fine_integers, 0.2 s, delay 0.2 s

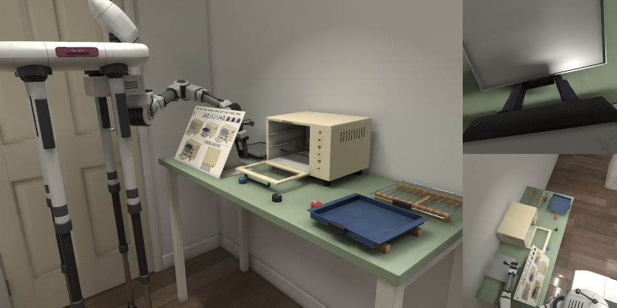R 693 -150 27, 21 0 -98, 1 -100 0, 58. Base. Camera -232 -1424 430, 54 80 -25, 82 -57 -4
69315,-15002,2672,-31236,-101,-3290,5799,0,0,0

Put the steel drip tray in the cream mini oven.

69700,-15027,2149,-31242,-85,-3323,1798,7,-4,0
